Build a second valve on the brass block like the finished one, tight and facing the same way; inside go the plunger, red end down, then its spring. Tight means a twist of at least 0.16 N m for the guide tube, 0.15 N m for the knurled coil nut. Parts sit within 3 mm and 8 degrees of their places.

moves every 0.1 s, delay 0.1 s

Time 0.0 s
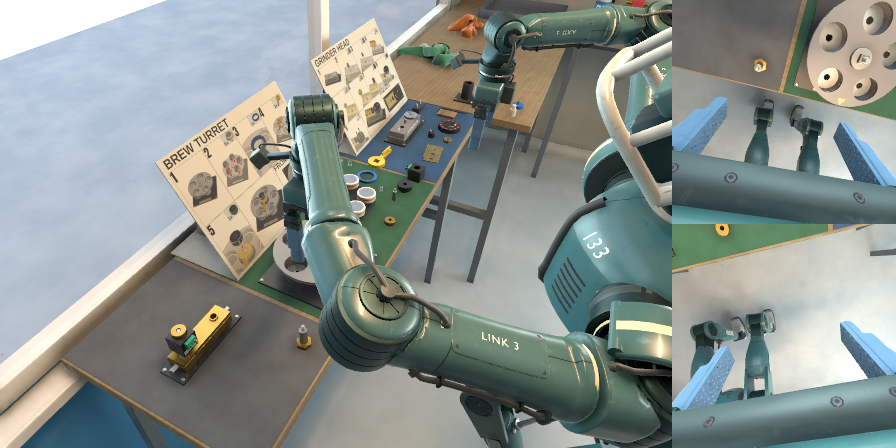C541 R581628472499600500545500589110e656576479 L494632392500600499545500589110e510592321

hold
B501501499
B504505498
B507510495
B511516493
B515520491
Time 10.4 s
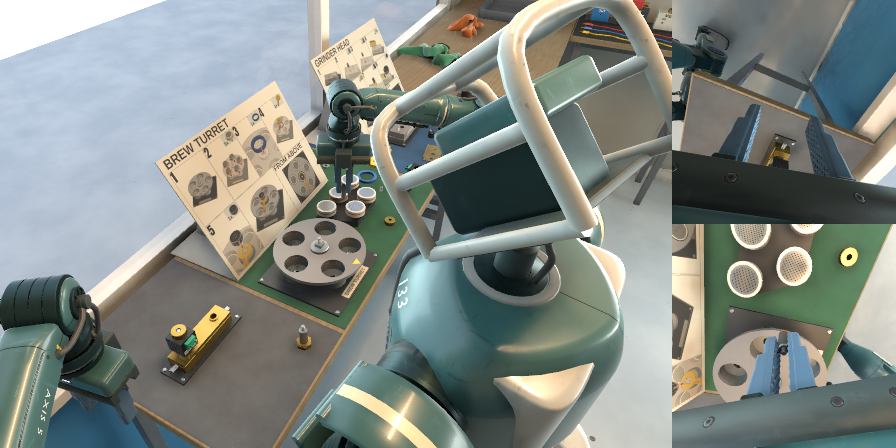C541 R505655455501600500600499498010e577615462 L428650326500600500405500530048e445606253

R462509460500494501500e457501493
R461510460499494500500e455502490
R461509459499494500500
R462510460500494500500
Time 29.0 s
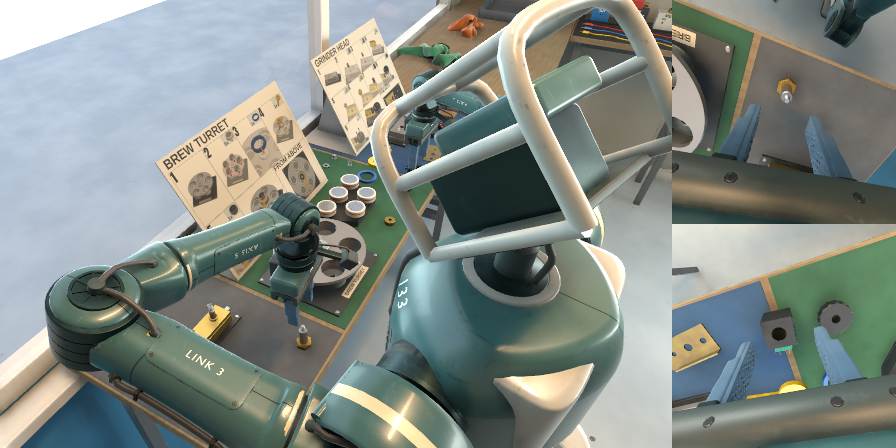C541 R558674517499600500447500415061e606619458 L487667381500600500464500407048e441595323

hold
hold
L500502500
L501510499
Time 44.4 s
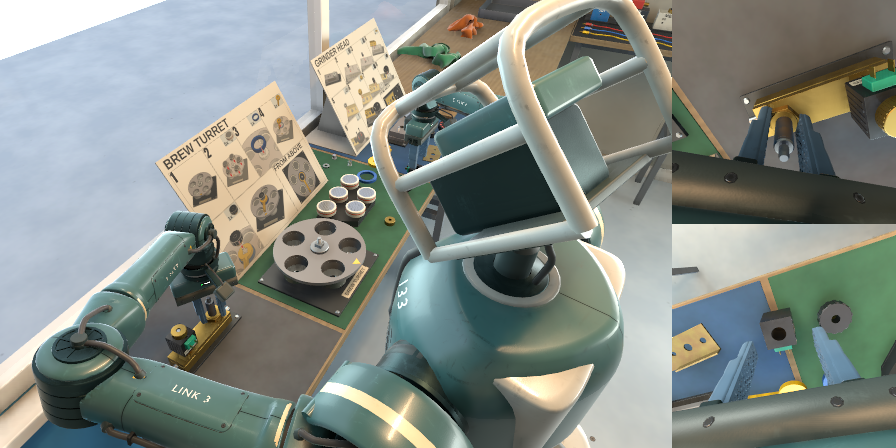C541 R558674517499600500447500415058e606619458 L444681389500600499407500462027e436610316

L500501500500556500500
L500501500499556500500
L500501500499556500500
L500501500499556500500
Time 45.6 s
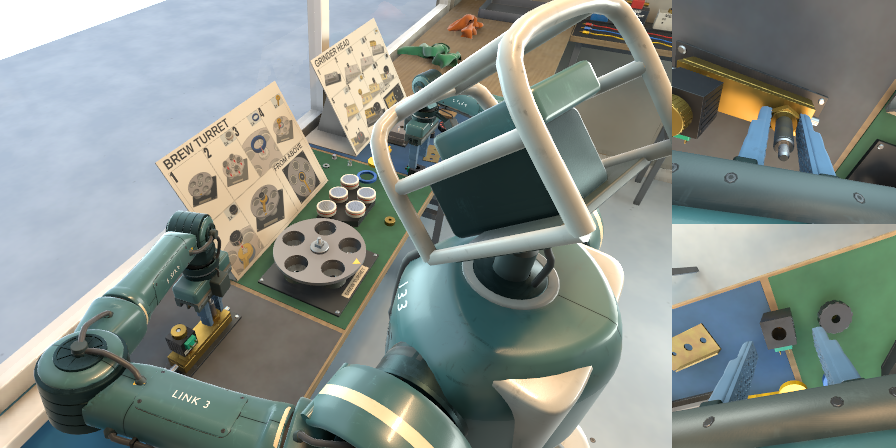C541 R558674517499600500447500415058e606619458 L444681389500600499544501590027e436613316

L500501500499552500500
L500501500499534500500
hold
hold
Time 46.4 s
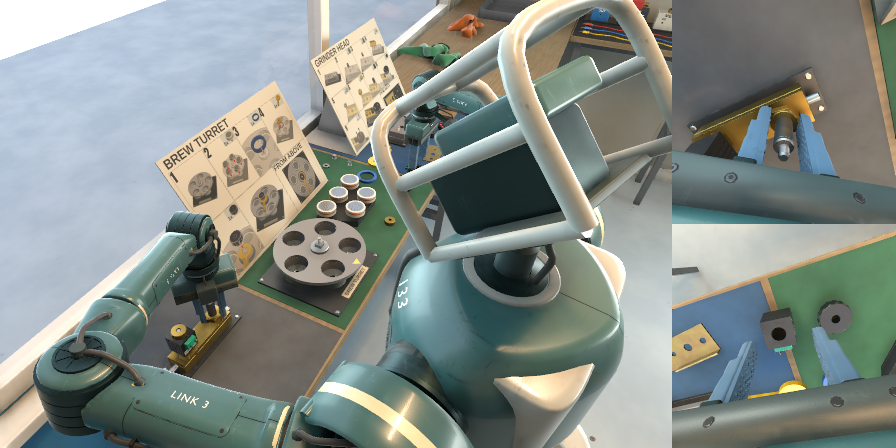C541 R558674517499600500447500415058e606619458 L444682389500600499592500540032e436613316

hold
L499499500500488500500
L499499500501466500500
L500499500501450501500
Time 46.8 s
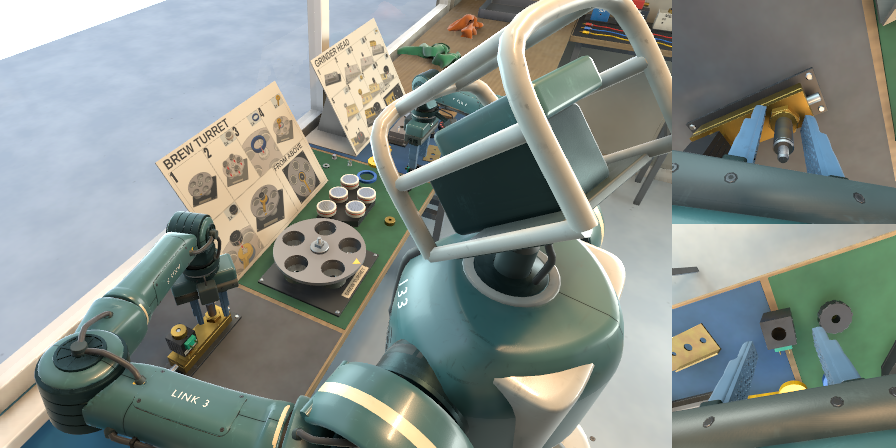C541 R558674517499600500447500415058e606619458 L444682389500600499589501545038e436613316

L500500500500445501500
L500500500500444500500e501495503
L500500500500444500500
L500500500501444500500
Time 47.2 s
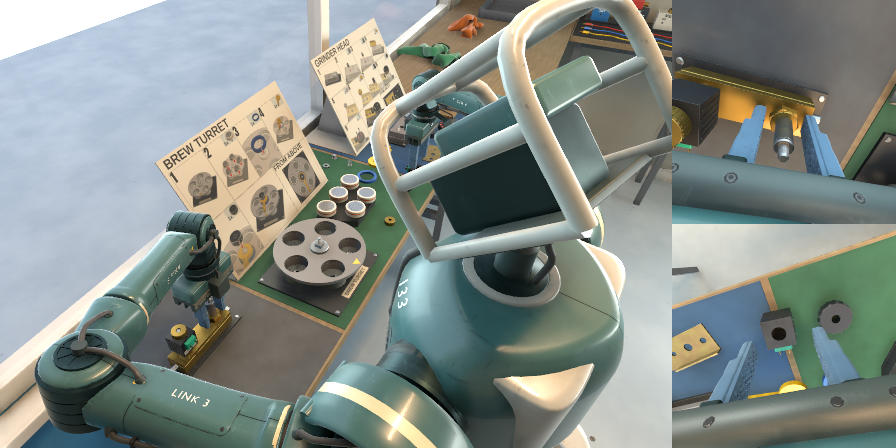C541 R558674517499600500447500415058e606619458 L444682389499600498534502594038e436612316

L501500500501444500500
L500500500500444500500
L500500500500444500500
L500500500500444500500
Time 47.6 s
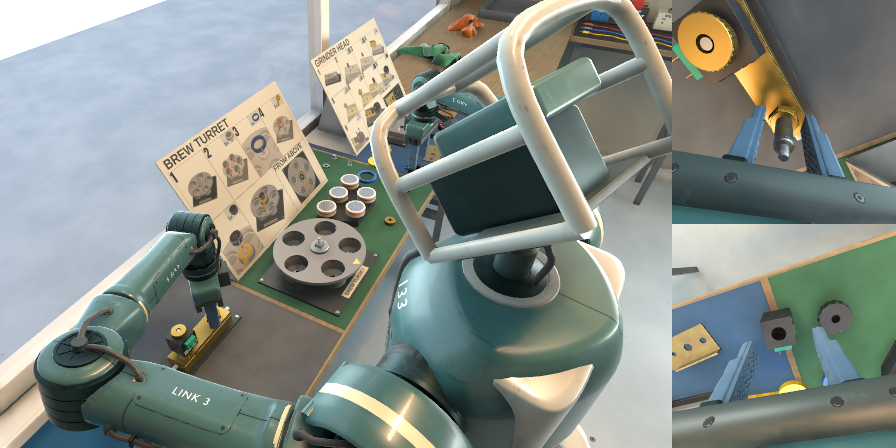C541 R558674517499600500447500415058e606619458 L444681389500600499456501590038e436611316

L500500500501445500500
L500500500500445500500e500496499
L500500500500445501500
L500500500500444501500
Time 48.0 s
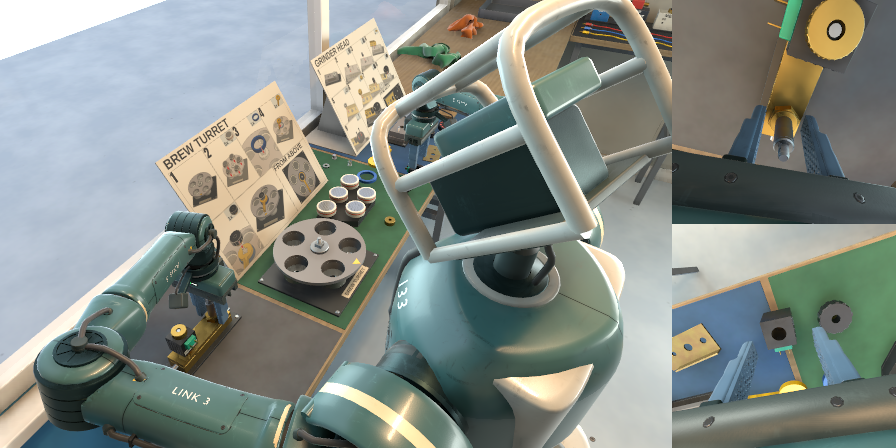C541 R558674517499600500447500415058e606619458 L444682389501600499405501531038e436611316

L500501500500444500500
L500500500501444500500e500497499
L500500500501444500500
L500500500500444500500
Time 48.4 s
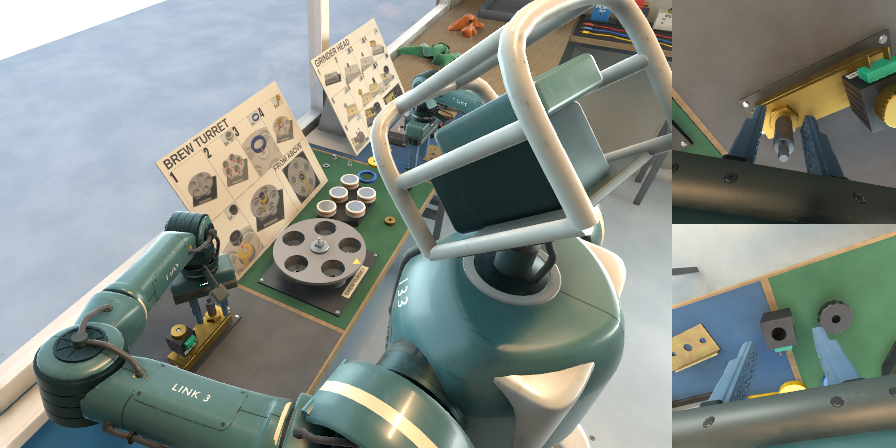C541 R558674517499600500447500415058e606618458 L444682389500600499412500453038e436610316

L500500500500444500500
L500500500500444500500e501495502
L500500500500444500500
L500500500500444500500
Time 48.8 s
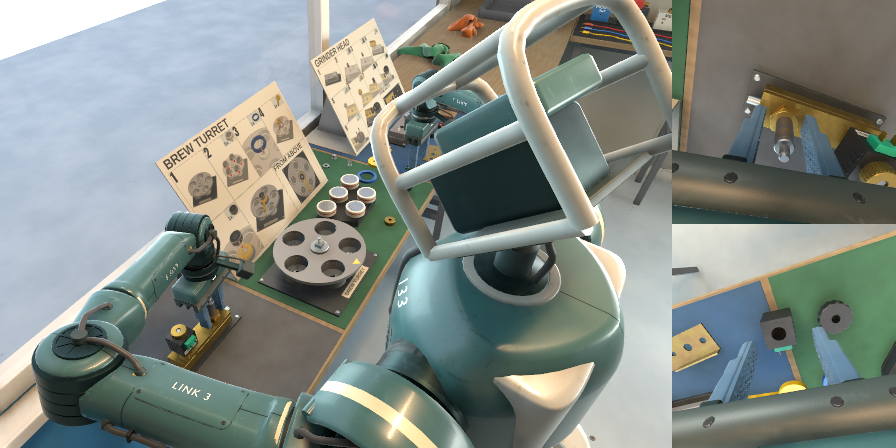C541 R558674517499600500447500415058e606618458 L444682389501600499473500404038e436609316

L500499500500445500500
L500500500500445500500
L500500500500444501500e502493503
L500500500500456501500
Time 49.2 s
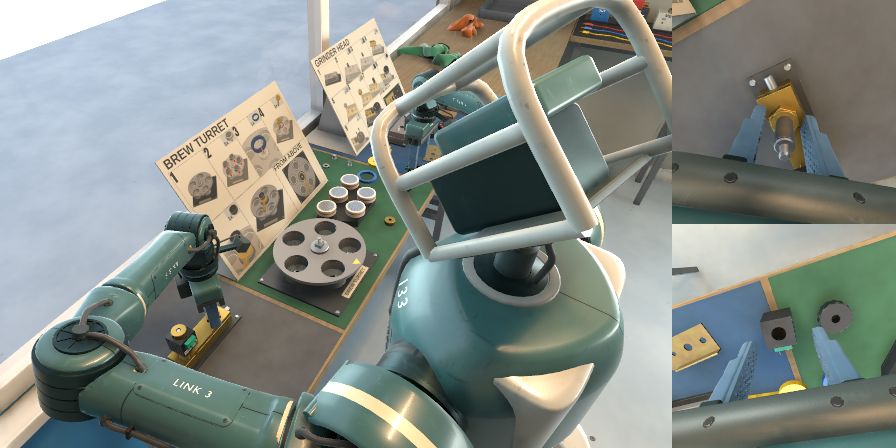C541 R558674517499600500447500415058e606619458 L444681389500600500551499414038e436607317

L500499500500478500500
L501500500
hold
L500501500500500500481
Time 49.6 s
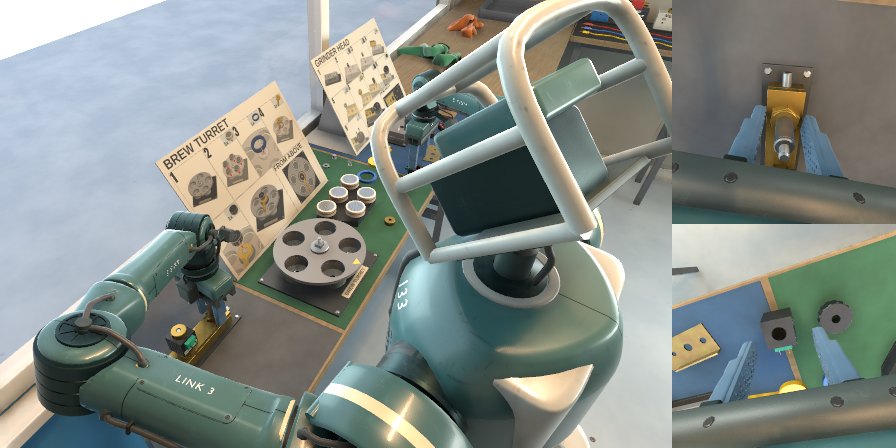C541 R558674517499600500447500415058e606619458 L444681389500600499580500441038e437606317

L500500500
hold
hold
L500500500500512500500
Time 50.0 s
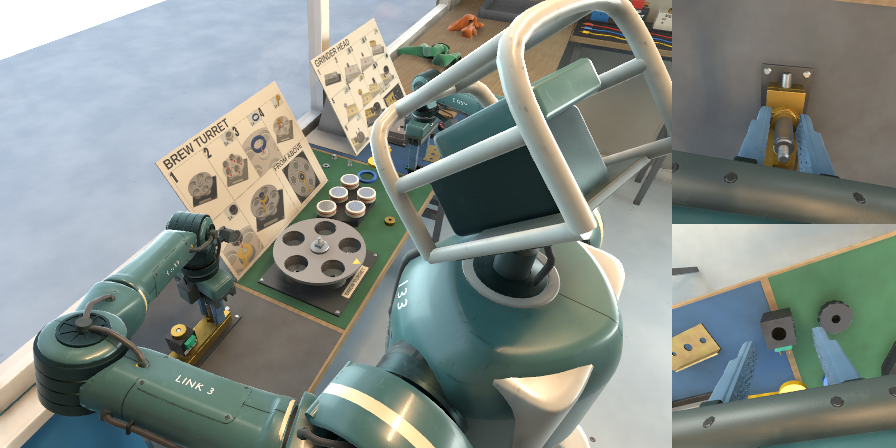C541 R558674517499600500447500415058e606619458 L444682389500600499581500441027e437606317

L500500500500534500500
L500500500500550500500
L500500500500555500500
L500500500500555500500
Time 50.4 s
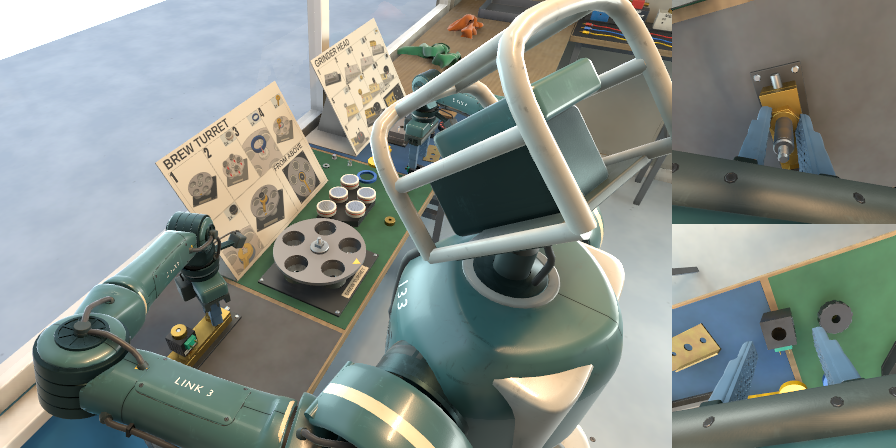C541 R558674517499600500447500415058e606619458 L444682389500600499550500414027e437607317

L500500500500556500500
L500500500499556500500
L500500500499556500500e500501501
L500500500499556500500
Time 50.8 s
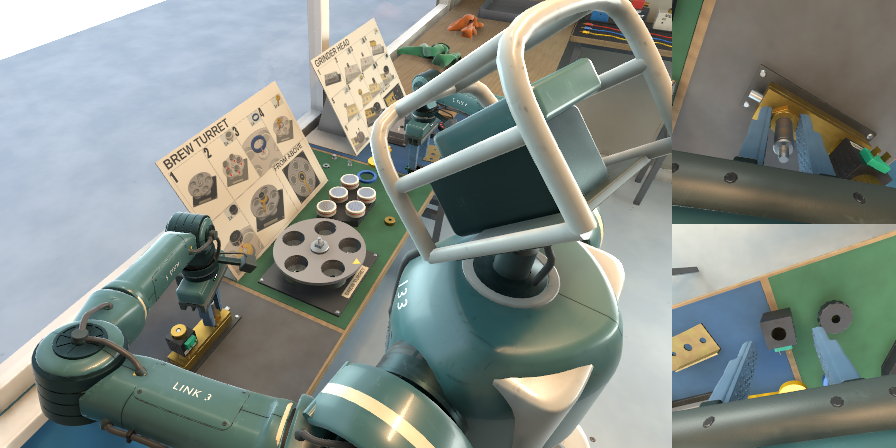C541 R558674517499600500447500415058e606619458 L444682389500600500472500404027e436609316

L500500500499556500500
L500500500499556500500
L500500500499556500500
L500500500499555500500
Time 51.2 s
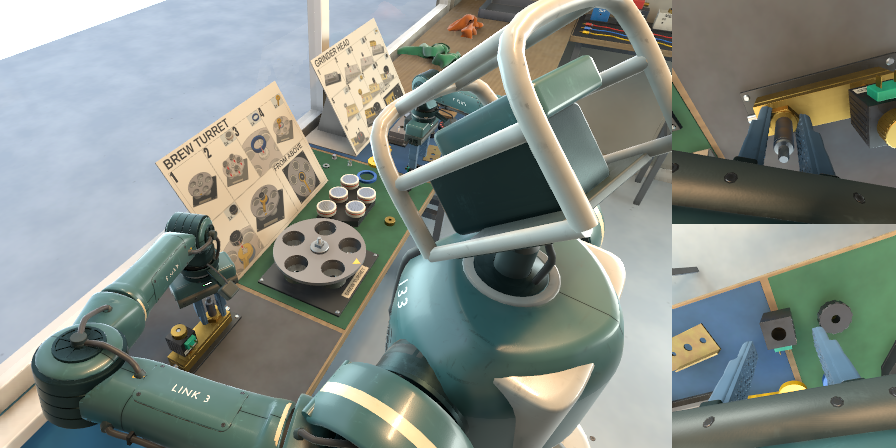C541 R558674517499600500447500415058e606619458 L444682389500600500411500453027e436610316

L500500500499555500500
L500500500499556500500e501498503
L500500500499557500500
L500500500499556500500
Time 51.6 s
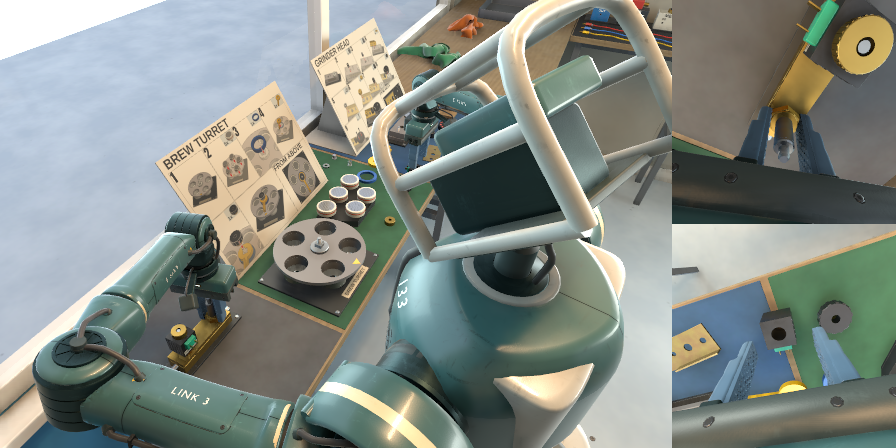C541 R558674517499600500447500415058e606619458 L444682389501600499405501531027e436611316

L500500500499556500500
L500500500499556500500
L500500500499555500500
L500500500499555500500
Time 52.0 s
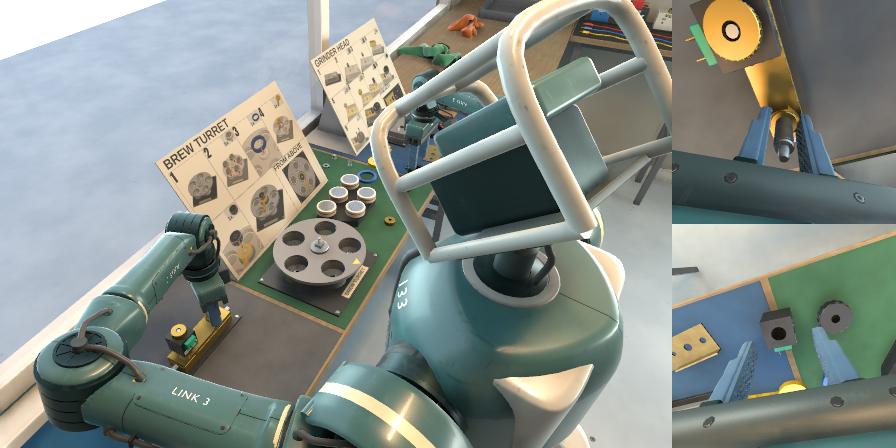C541 R558674517499600500447500415058e606619458 L444682389500600499457501590027e436612316

L500500500499556500500
L500500500499556500500e500500500
L500500500499556500500
L500500500499556500500
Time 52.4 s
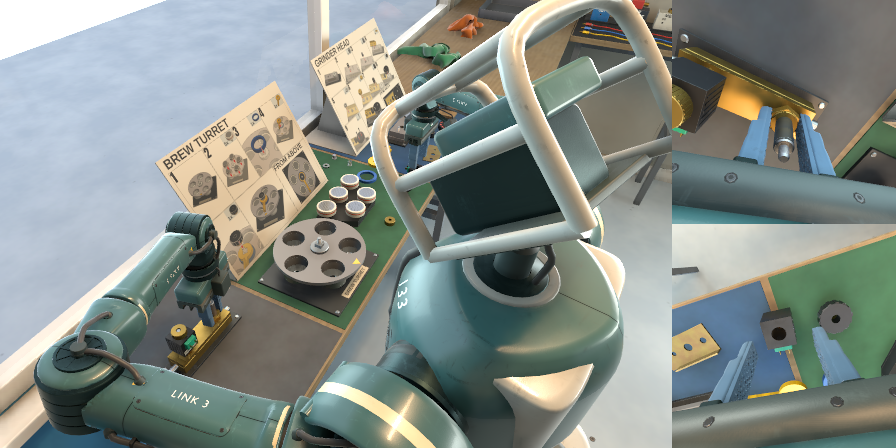C541 R558674517499600500447500415058e606618458 L444682389500600499535501594027e436613316

L500500500499556500500
L500500500499544500500
L500500500500523500500
hold
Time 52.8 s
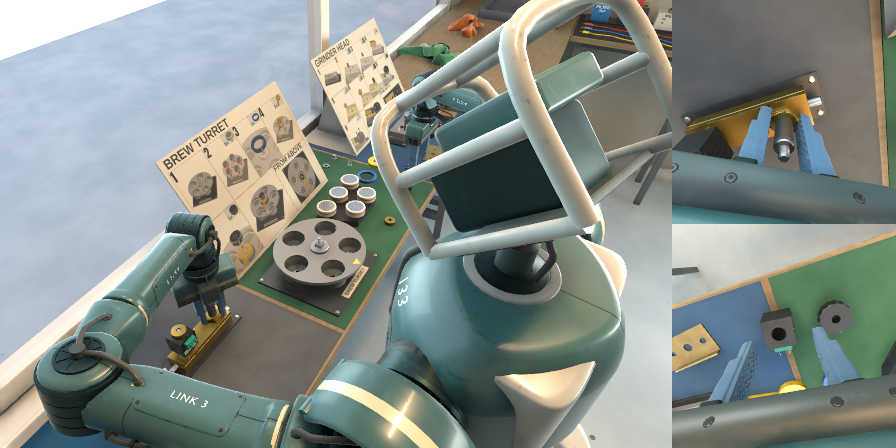C541 R558674517499600500447500415058e606618458 L444682389500600499589500545027e436613316

hold
L500500500500500501514
L500500500500500501511
hold
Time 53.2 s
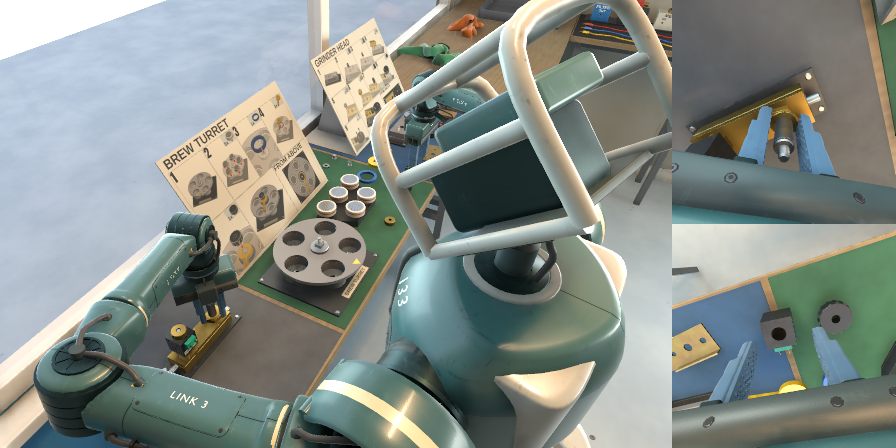C541 R558674517499600500447500415058e606618458 L444682389500600500592500540027e436613315

hold
L500500500499496500500
L500500500500477500500
L500500500500457500500e501496502
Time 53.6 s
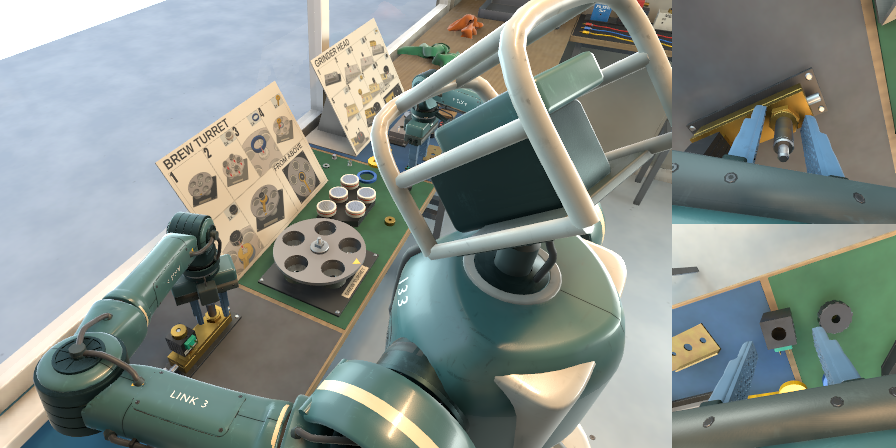C541 R558674517499600500447500415058e606618458 L444682389499600499591501541038e436613316

L500500499500447500500
L500500500500445500500
L500499500501444500500
L500500500501444500500
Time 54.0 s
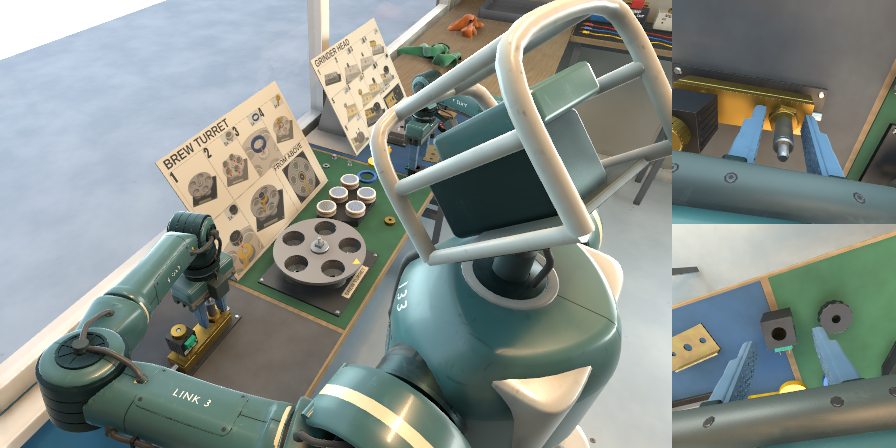C541 R558674517499600500447500415058e606620458 L444682389500600498544502590038e436612316

L500500500500445500500
L500500500500444500500
L500500500500444500500e500497500
L500500500501445501500
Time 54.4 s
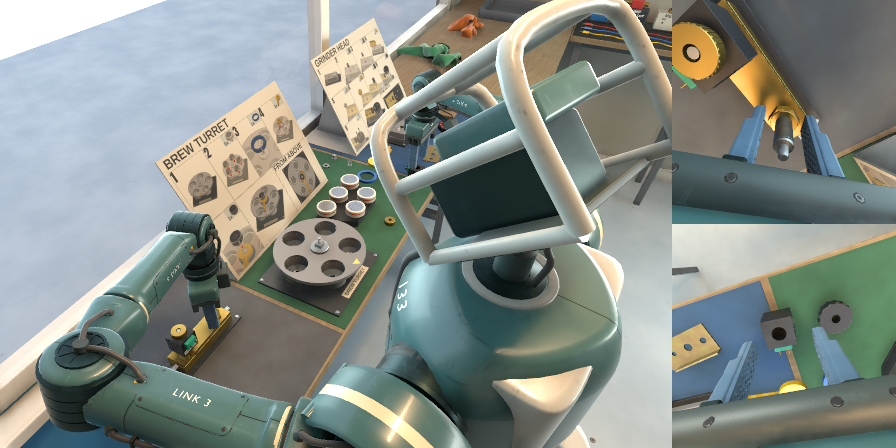C541 R558674517499600500447500415058e606619458 L444682389500600498465502594038e436612316

L500500500500444501500
L500501500500444500500
L500500500501444500500e500496499
L500500500501445500500
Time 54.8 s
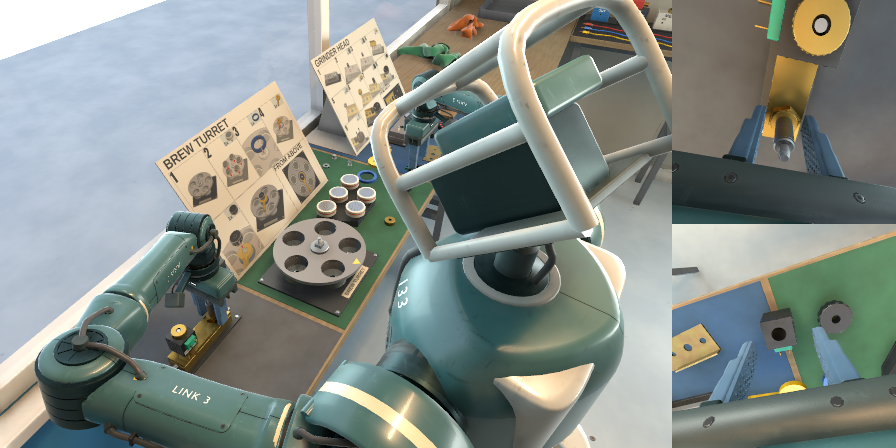C541 R558675517499600500447500415058e606619458 L444682389500600498408501540038e436611316

L500499500500445500500
L500500500500444500500
L500500500500444500500
L500500500500444500500e501494502
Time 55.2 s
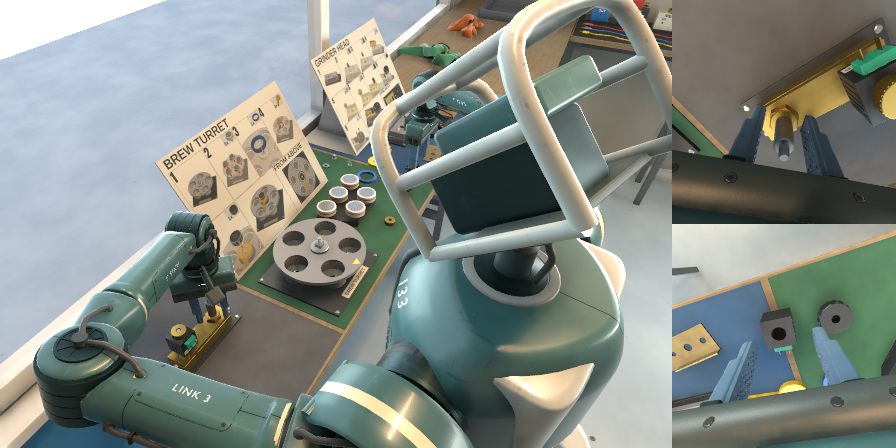C541 R558674517499600500447500415058e606618458 L444682389500600499408500461038e436610316

L500499500500444500500
L500499500500445501500
L500500500500444501500
L500500501500444500500
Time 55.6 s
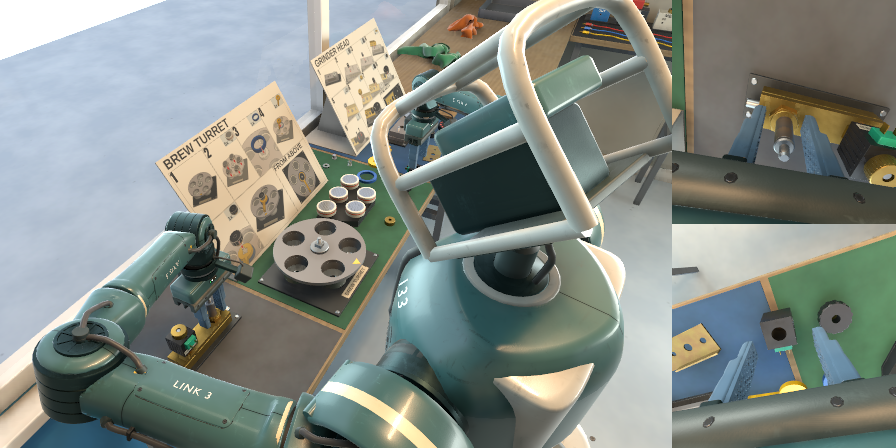C541 R558674517499600500447500415058e606619458 L444682389500600499464499407038e436608317

L500500500501445500500
L500500500500444500500
L500500500500444500500
L500500500500448500500
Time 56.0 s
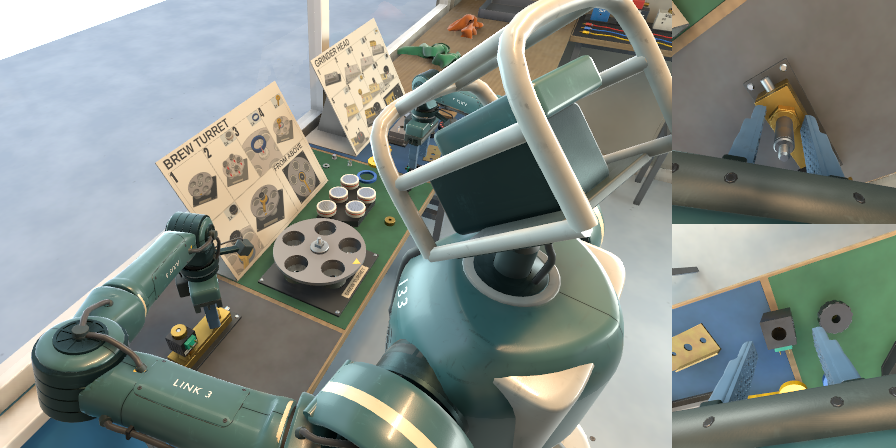C541 R558674517499600500447500415058e606619458 L444682389500600500542499409038e436607317

L500500500500467500500
L500500500500487500500
hold
L500500500500500500481
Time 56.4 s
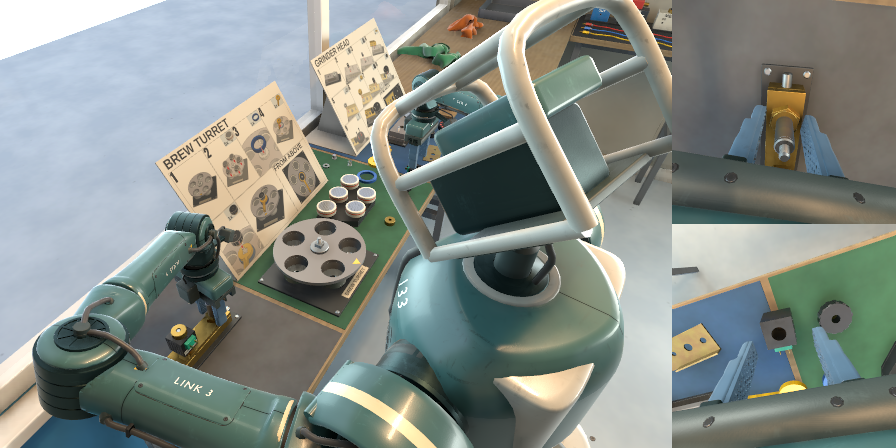C541 R558674517499600500447500415058e606619458 L444682389500600499581499441038e437607317

hold
hold
hold
L500500500500504500500e501496501
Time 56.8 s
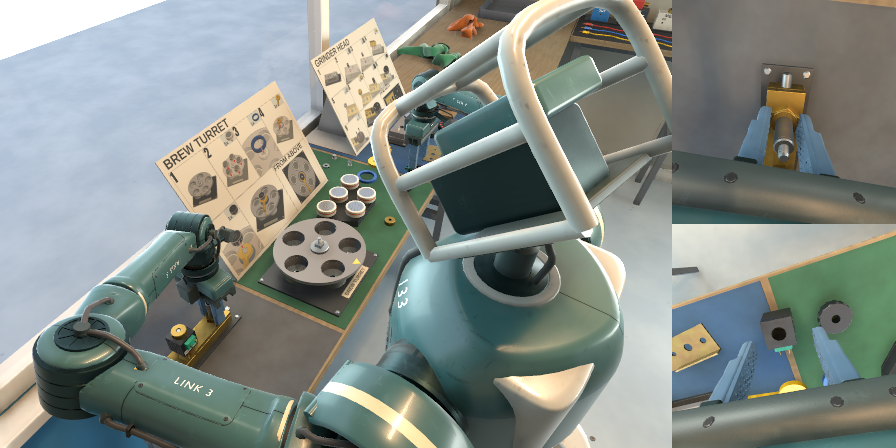C541 R558674517499600500447500415058e606619458 L444682389500600499581499441027e437607317

L500500500500523500500
L500500500500543500500
L500500500500553500500
L500500500500555500500
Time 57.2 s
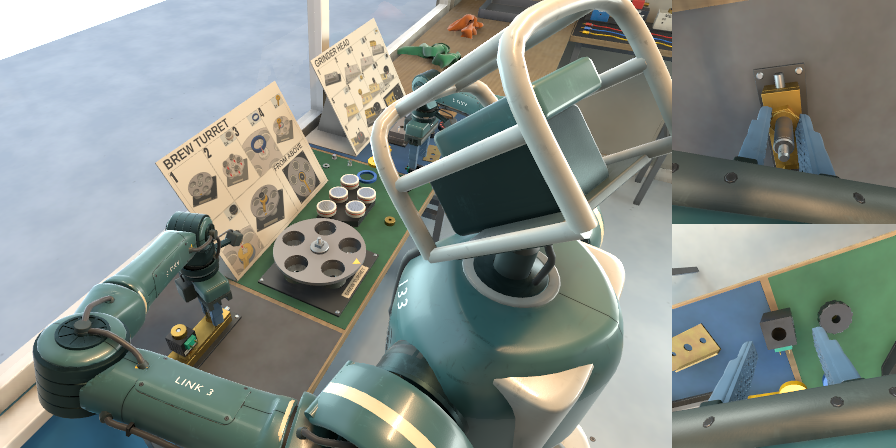C541 R558674517499600500447500415058e606619458 L444682389500600499559499419027e437607317

L500500500500556500500
L500500500500556500500
L500500500500556500500
L500500500500556500500
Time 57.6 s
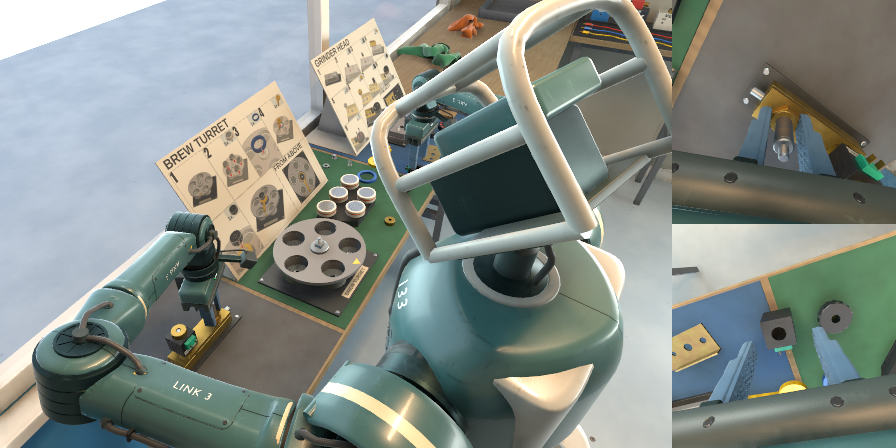C541 R558674517499600500447500415058e606619458 L444682389500600499483499402027e436609316

L500500500499556500500e500501500
L500500500499556500500
L500500500499555500500
L500500500499556500500
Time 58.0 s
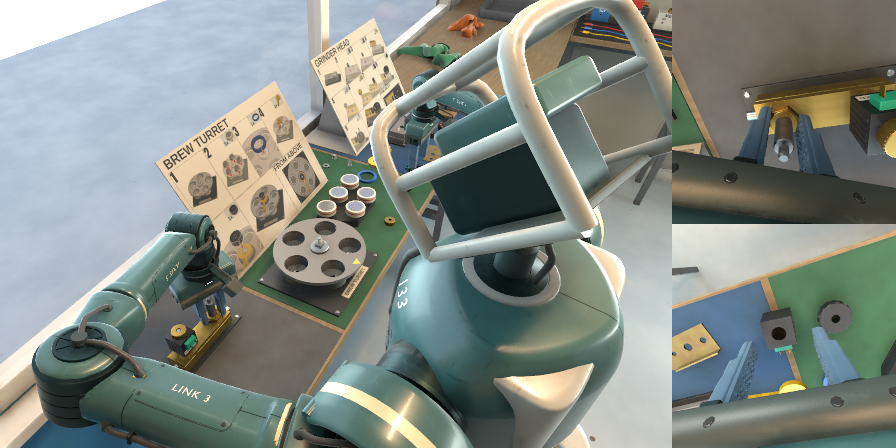C541 R558674517499600500447500415058e606619458 L444682389500600499417500444027e436610316

L500500500499556500500
L500500500499556500500e501499502
L500500500499556500500
L500500500499556500500
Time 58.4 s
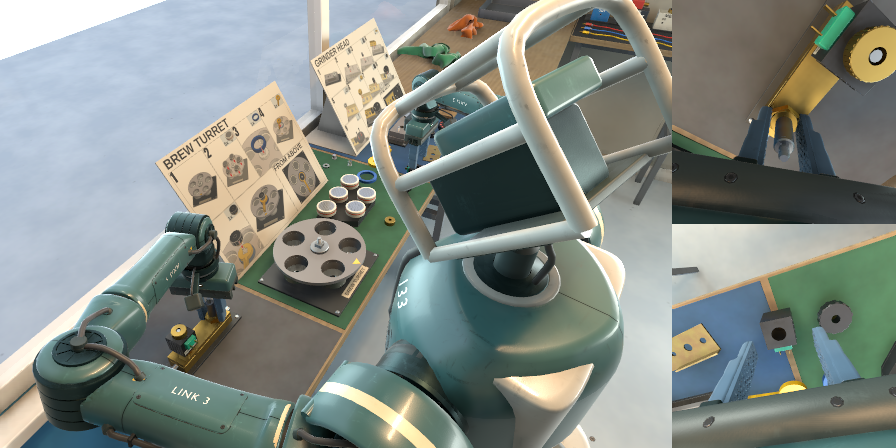C541 R558674517499600500447500415058e606619458 L444682389500600499402500521027e436611316

L500500500500556500500
L500500500500556500500
L500500500499556500500
L500500500499556500500e500499500
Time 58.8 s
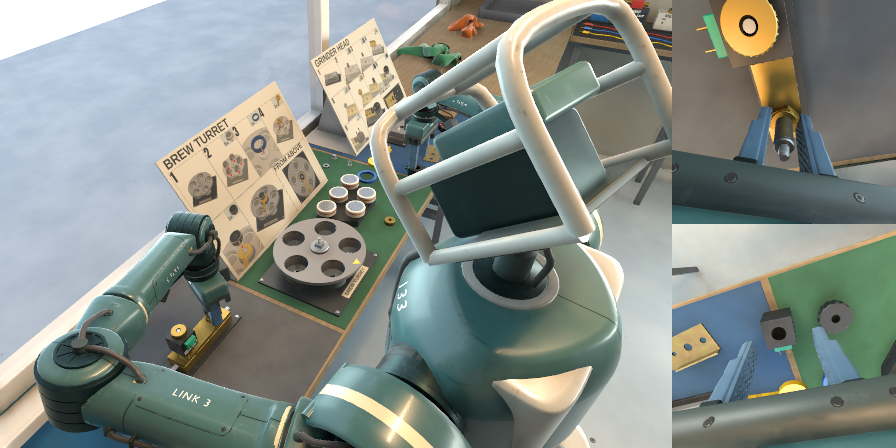C541 R558674517499600500447500415058e606619458 L444682389500600499448501585027e436612316

L500500500499556500500
L500500500499555500500
L500500500499556500500
L500500500499556500500
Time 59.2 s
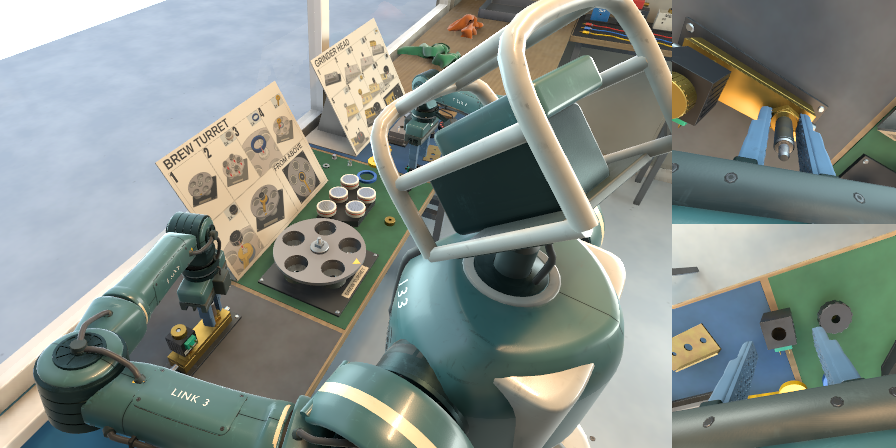C541 R558674517499600500447500415058e606619458 L444682389500600499525501597027e436612316

L500500500499556500500
L500500500499552500500
L500500500499533500500
L500500500499514500500
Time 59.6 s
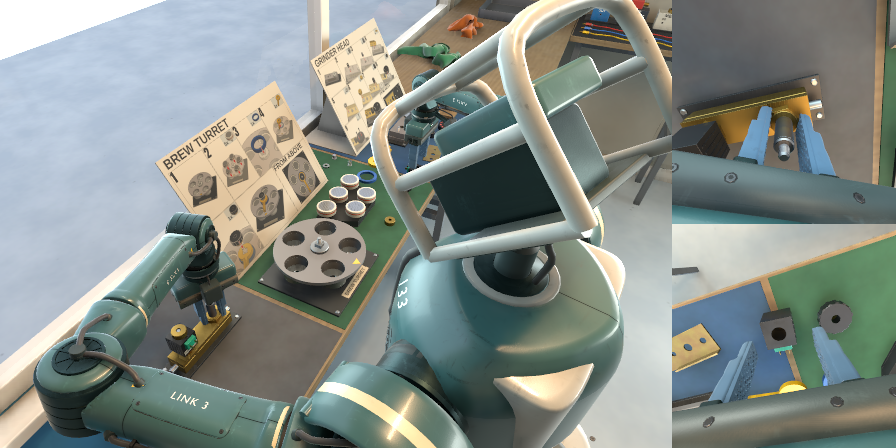C541 R558674517499600500447500415058e606619458 L444682389500600500586500550027e436613315

hold
hold
L500500500499499500514
L500500500499499500511
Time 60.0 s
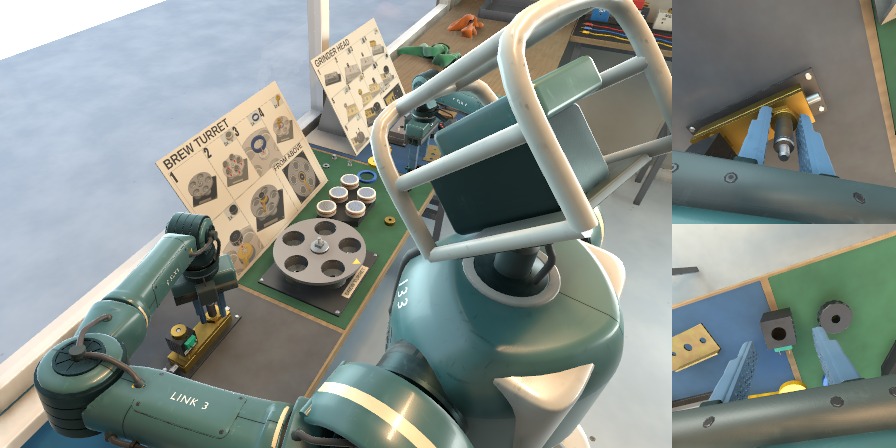C541 R558674517499600500447500415058e606619458 L444682389500600500592500539027e436614315

hold
hold
L500500499500497501500
L500500500500479501500e500497499
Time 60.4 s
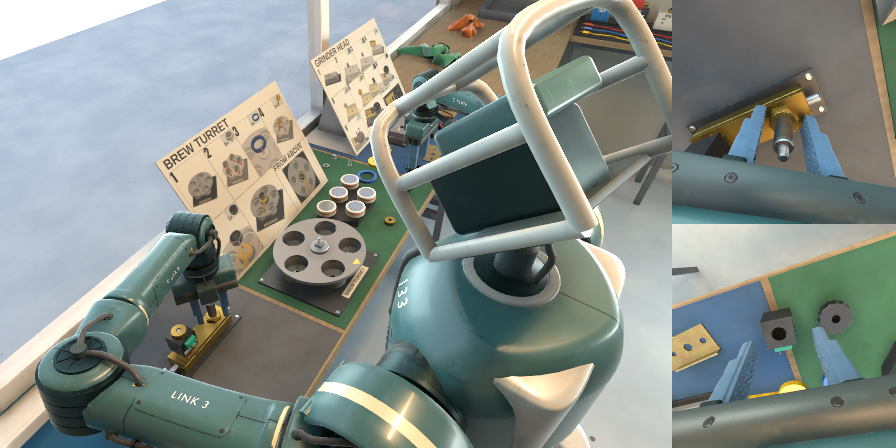C541 R558674517499600500447500415058e606619458 L444682389500600499592500540038e436614316

L500500500500460500500
L500500500500450500500
L500501500500447500500e500498499
Re500502500 L500500500501447500500
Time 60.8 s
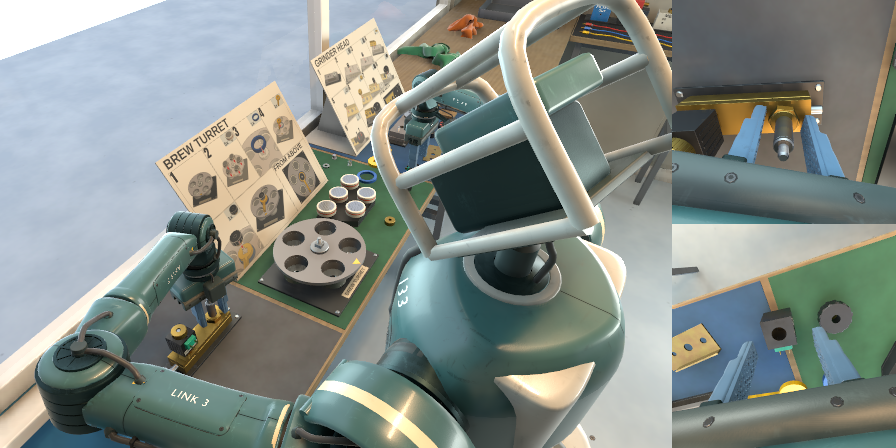C541 R558674517499600500447500415058e606618458 L444682389500600499563501578038e436613316

L500500500501448500500e500497499
L500500500500448500500
L500498501500447500500
L500500499500447500500
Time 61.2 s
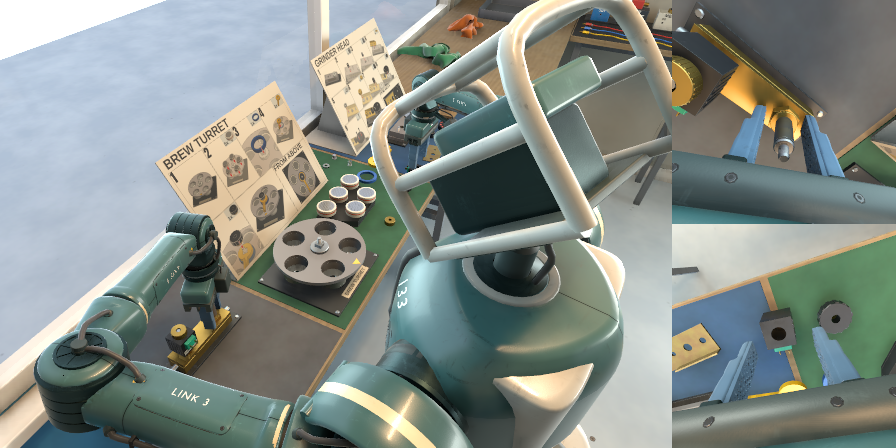C541 R558674517499600500447500415058e606619458 L444682389500600499492501600038e436612316

L500501499500447501500
L500501500500447501500
L500500501501447500500e500497500
L500500500501448500500
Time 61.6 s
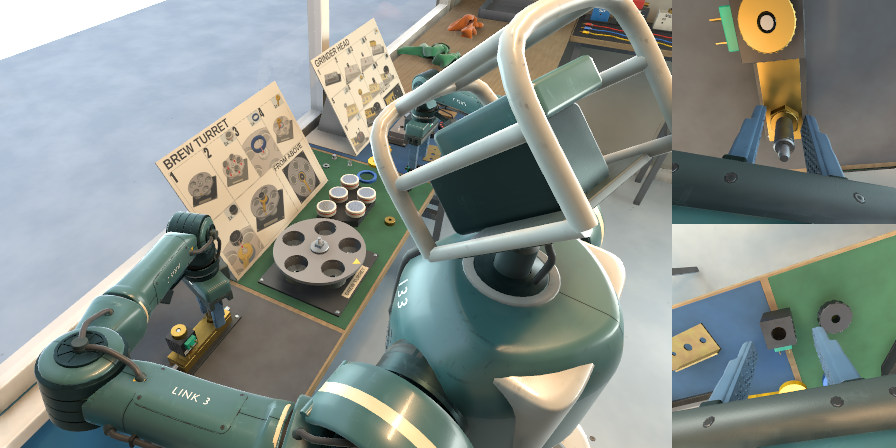C541 R558674517499600500447500415058e606619458 L444682389500600498425501566038e436612316

L500500499500448500500
L500500500500448500500
L500499501500447500500e501494501
L500499501500447501500
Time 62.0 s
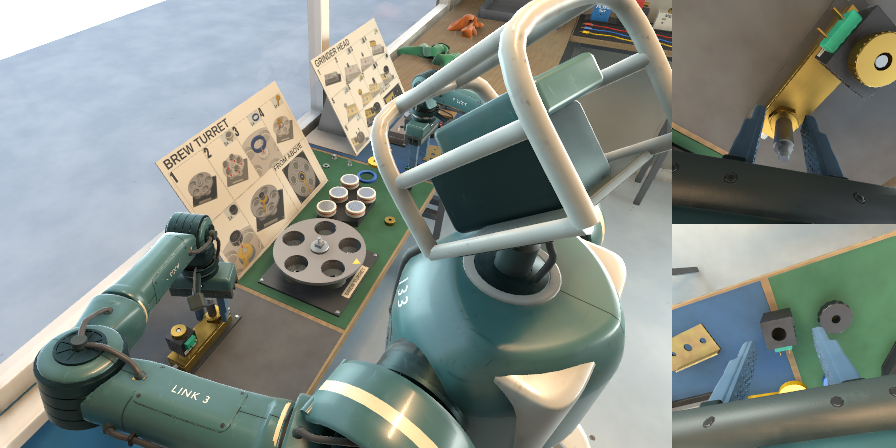C541 R558674517499600500447500415058e606618458 L444682389500600499400500497038e436611316

L500500500500447501500
L500500500501448500500
L500500500501448500500
L500500500500448500500
